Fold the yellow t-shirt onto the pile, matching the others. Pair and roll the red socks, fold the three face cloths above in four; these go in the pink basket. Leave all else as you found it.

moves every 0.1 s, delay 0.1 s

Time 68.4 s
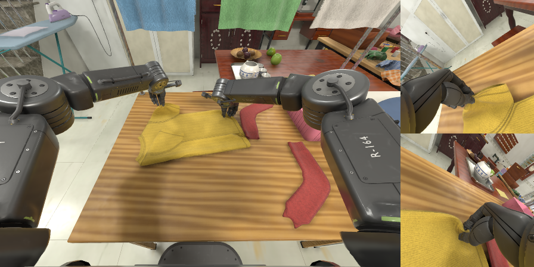C548 R530613385499600500555500584001t512527605i518541605m504541606r489538602l476540592e565543311 L456602390500600499537499407000t513466606i518456606m504460606r490462602l477460592e421543307 E500548

Rt504531486i498484492m500493495
Rt505535482i497481490m501491494
R501502499
Rm502491495
hold
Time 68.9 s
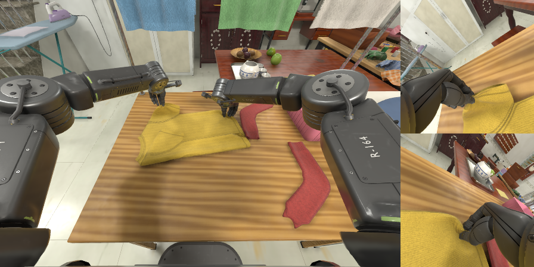C548 R530613385499600500555500584000t512530605i518541605m502540605r489538602l476540592e565543311 L456602390500600499537499407000t513466606i518456606m504460606r490462602l477460592e421543307 E500548

hold
hold
hold
R502497499
R503494499
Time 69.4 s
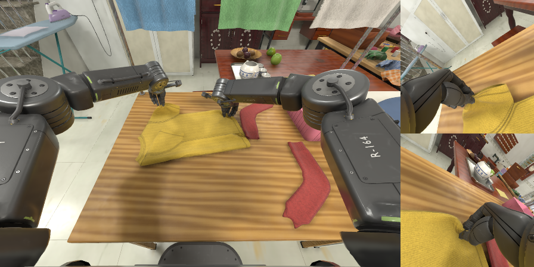C548 R530613385500600500555500584000t513530605i518541605m507541605r489538602l476540592e565543311 L456602390500600499537499407000t513466606i518456606m504460606r490462602l477460592e421543307 E500548

R505490499500498499500
R505487498500497499500
R506485497501496500500
R505486496501495500500 L500499498
